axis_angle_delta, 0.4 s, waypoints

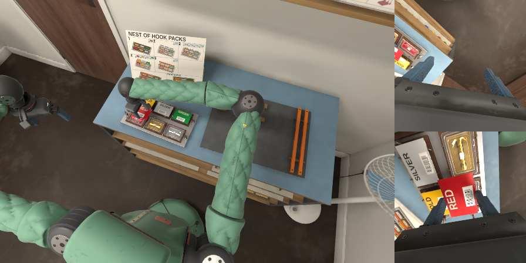R 640 208 95, 0 0 -100, -98 21 0, 65. L 445 470 291, 0 0 -100, -34 94 0, 110. Base. Camera 214 -148 1000, 37 5 -93, 17 -99 2

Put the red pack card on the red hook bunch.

right position: -1.2 4.0 -2.5; rotation: -0.04 -0.15 -0.99 0.4; gripper: 6.2
left position: 0.0 0.0 0.0
base: 0.0 0.0 0.0
